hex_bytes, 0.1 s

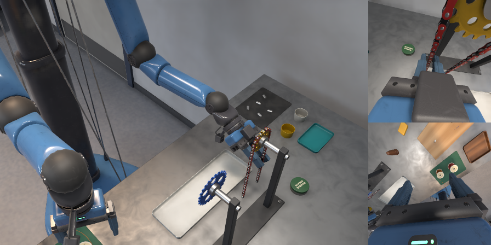R -202 737 369, 1 100 -2, -96 1 -28, 94. L 237 892 685, 62 50 -61, -70 0 -71, 20. Camera 1032, 0 73 69, 100 0 0

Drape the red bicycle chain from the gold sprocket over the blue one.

8008008008008008000007FC7FC801800800800CE4
